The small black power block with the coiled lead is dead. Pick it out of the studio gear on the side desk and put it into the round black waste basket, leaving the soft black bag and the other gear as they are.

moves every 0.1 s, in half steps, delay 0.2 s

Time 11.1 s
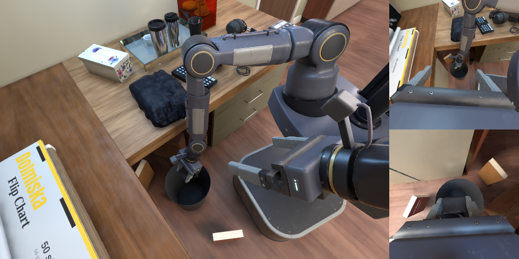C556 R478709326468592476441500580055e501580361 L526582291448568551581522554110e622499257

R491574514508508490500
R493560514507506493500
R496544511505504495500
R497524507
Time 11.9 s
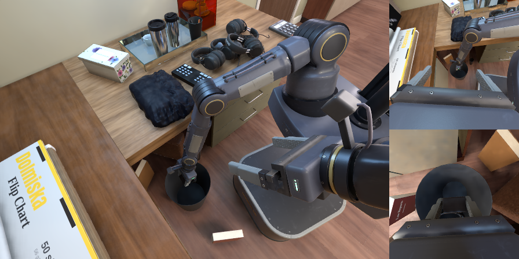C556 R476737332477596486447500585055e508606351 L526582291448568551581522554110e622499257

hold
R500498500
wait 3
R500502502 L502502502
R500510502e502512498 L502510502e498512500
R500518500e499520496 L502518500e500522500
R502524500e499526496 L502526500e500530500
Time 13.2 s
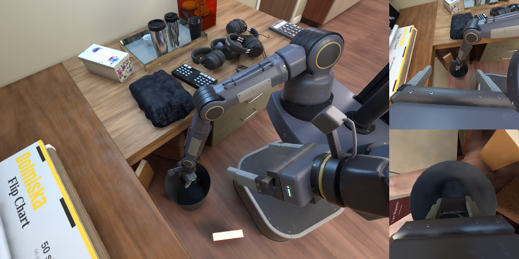C556 R475745332477596486447500585055e508612351 L526590291448568551581522554110e622505257

R500548500e504550499 L502548500e492542500
R500540502e500544502 L502542500e496542501
R500536500e498538500 L502538502e498542500
R500536500e500540498 L502538502e498540498
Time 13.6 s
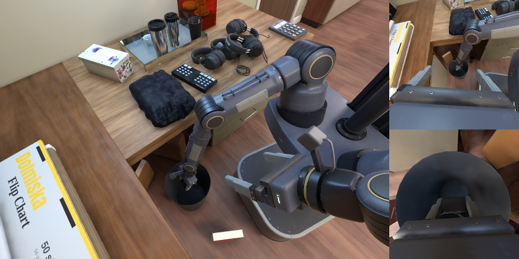C556 R475756332477596486447500585055e509623350 L526601291448568551581522554110e621515256

R502536500e500540498 L502538500e498540498
R500536500e500540500 L502538500e496540501
R500538500e500540498 L502538500e498540500
R502538502e500540498 L500538502e498542500
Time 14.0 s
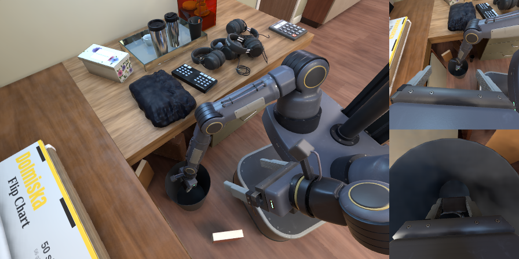C556 R475764331477596486447500585055e509632350 L526609291448568551581522554110e621524256

R502538500e500540498 L500540500e498542500
R500542500e502544500 L502544500e496544499
R500538500e500542500 L502540500e498540498
R500536500e500540500 L502538502e498540500
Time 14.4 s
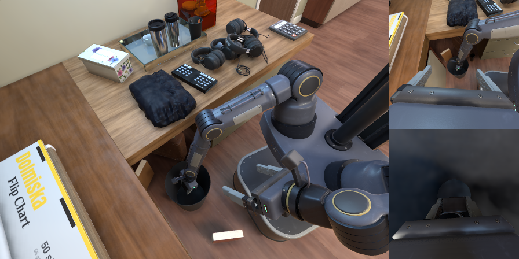C556 R475774332477596486447500585055e509641350 L526619291448568551581522554110e621533256

R500536500e500538498 L502538502e500540500
R500534500e500538498 L502536502e500540500
R502538500e500540500 L502540500e498540500
R502538500e500540500 L500538500e498540500
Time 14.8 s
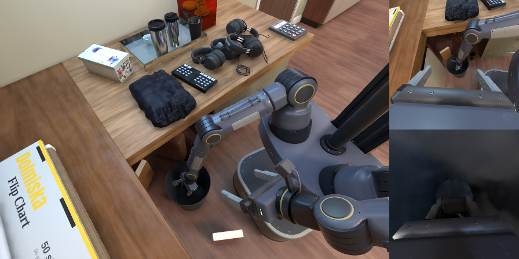C556 R475782332477596486447500585055e509650350 L526627291448568551581522554110e621542256

R500538502e500542498 L500538500e498540500
R498536502e500538498 L502536502e500540500
R500536500e500540498 L502538502e500540500
R502538500e500540498 L502540500e498542500
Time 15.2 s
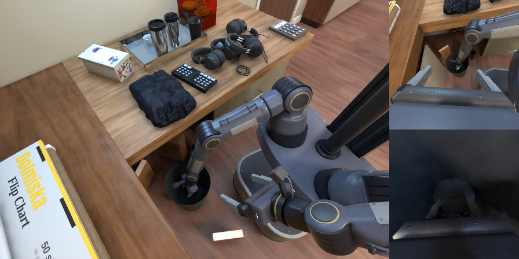C556 R475791332477596486447500585055e509659351 L526636291448568551581522554110e621550256

R502540500e502542498 L502542500e498542498
R500536500e500540498 L500538500e498540498
R500536500e500538498 L500538500e498540500
R500540500e500542498 L502540502e498542500
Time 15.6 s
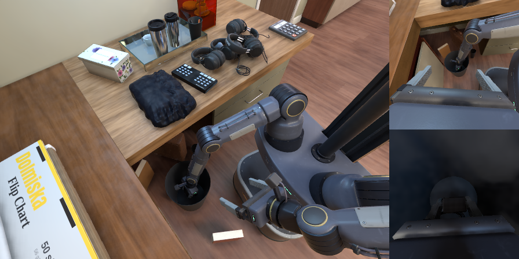C556 R475800332477596486447500585055e509668350 L526645291448568551581522554110e621560256

R500540500e502542500 L502540502e498540500
R500536500e500540500 L502538500e498540500
R502534500e498536500 L502536500e500540500
R500530500e496532501 L500530500e504540501
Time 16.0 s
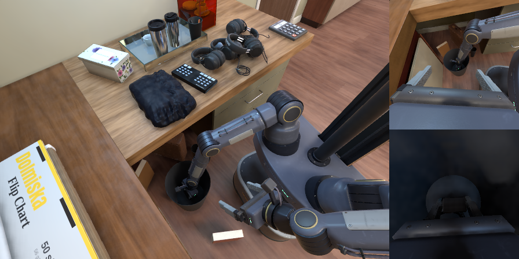C556 R475809332477596486447500585055e509676350 L526654291448568551581522554110e621568256

R500524500e496524501 L500524500e504536501
R500514500e498518498 L502516500e502524500
R500506500e500510498 L502506502e500510500
Re502504498
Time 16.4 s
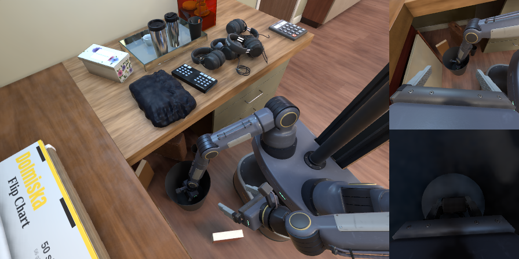C556 R475815331477596486447500585055e508683351 L526661291448568551581522554110e622577257

hold
hold
hold
R500502502
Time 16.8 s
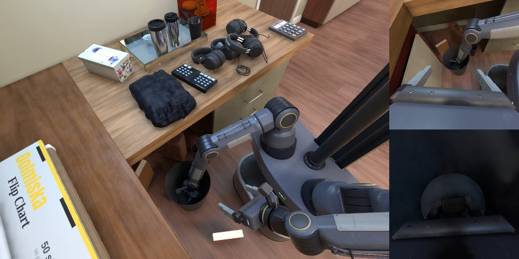C556 R475816331477596486447500585055e508684350 L526661291448568551581522554110e622578257

R500506502
R500508500
R500510500
R502510500
R502510500
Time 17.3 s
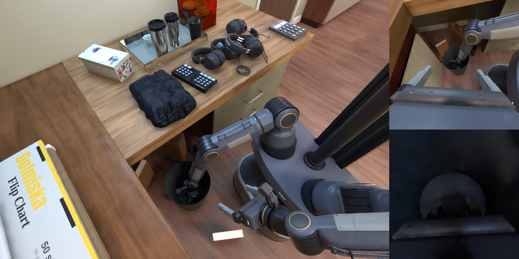C556 R475817332477596486447500585055e509686350 L526661291448568551581522554110e622578257

R500510500
R502498502
hold
hold
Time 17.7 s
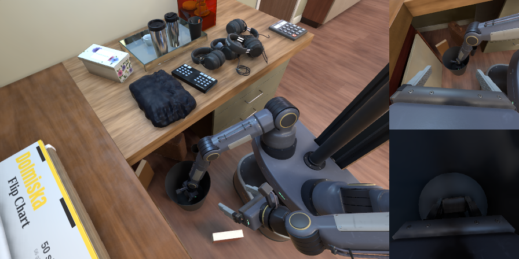C556 R475819331477596485447500585054e510688351 L526661291448568551581522554110e622578257

hold
hold
hold
R500498500500500500520
hold
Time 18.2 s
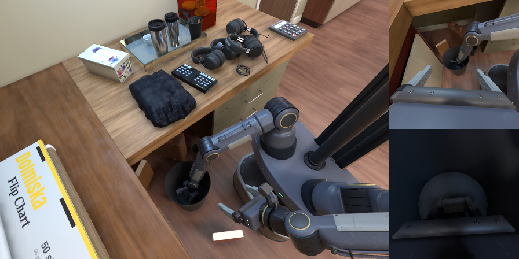C556 R475819332477596486447500585054e510687350 L526661291448568551581522554110e622578257

hold
hold
R500498500
R500484500
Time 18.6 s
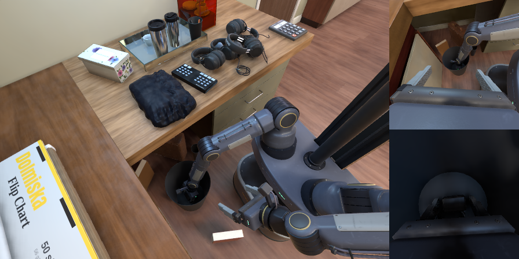C556 R475819332477596486447500585074e510687350 L526661291448568551581522554110e622578257

R500466500
R500446500
R500430500
R498412500
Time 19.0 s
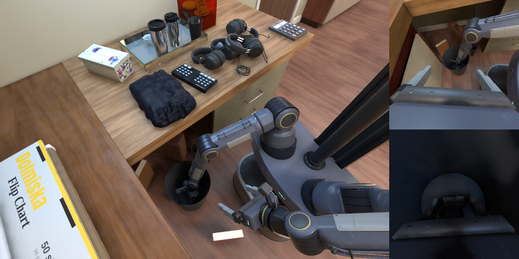C556 R475814331477596486447500585074e508684351 L526661291448568551581522554110e622578257

R500398500
R500388498
R500388500
R500392500
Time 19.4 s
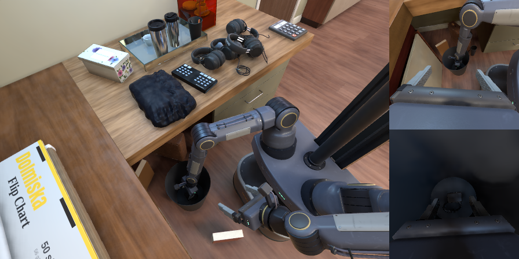C556 R475794331477596486447500585074e504665352 L526661291448568551581522554110e622578257

R500390500
R500392500
R498392500
R498396500
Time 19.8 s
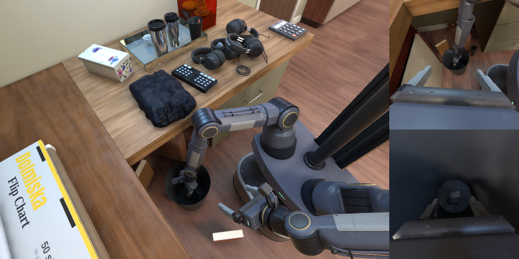C556 R475770331477596486447500585074e505641352 L526661291448568551581522554110e622578257

R500402500
R500414500e544430483
R500422500e542440487
R500438500e535454491
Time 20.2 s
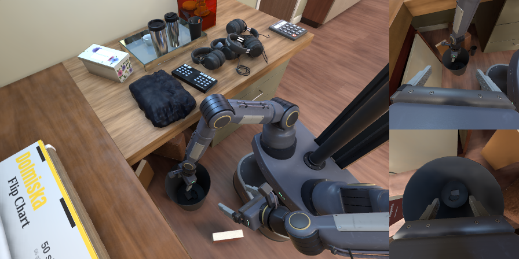C556 R475748331477596486447500585074e514620349 L526661291448568551581522554110e622578257

R500454500e527468493
R500474500e515482493
R500488500e505494497
Re500502498
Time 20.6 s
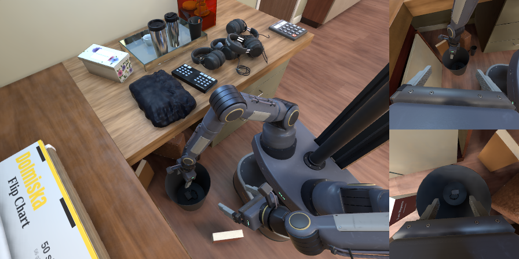C556 R475735331477596486447500585074e522609347 L526661291448568551581522554110e622578257

hold
hold
hold
hold
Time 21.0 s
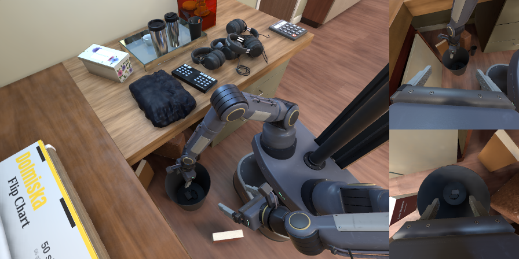C556 R475735331477596486447500585074e523608347 L526661291448568551581522554110e622578257

hold
hold
hold
hold
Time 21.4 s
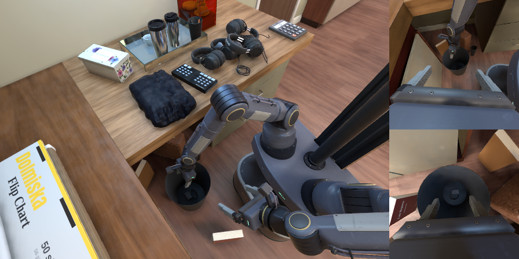C556 R475735331477596486447500585074e523608347 L526661291448568551581522554110e622578257

hold
hold
hold
hold
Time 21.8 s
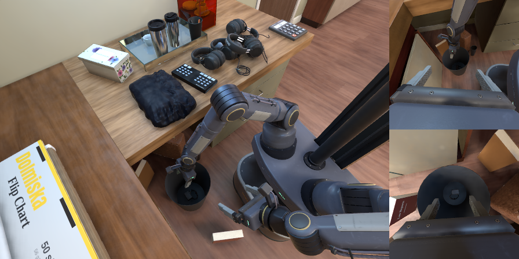C556 R475735331477596486447500585074e523608346 L526661291448568551581522554110e622578257

done
